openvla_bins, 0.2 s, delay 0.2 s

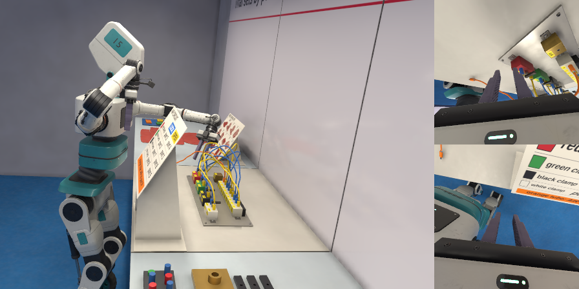R -390 -78 1678, -16 96 24, 23 28 -93, 32. L -108 78 2202, -39 86 -33, 86 21 -46, 32. Base. Camera 752, 11 -96 -25

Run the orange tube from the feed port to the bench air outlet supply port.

128 128 128 128 128 128 63 98 131 125 129 156 131 65 128 128 128
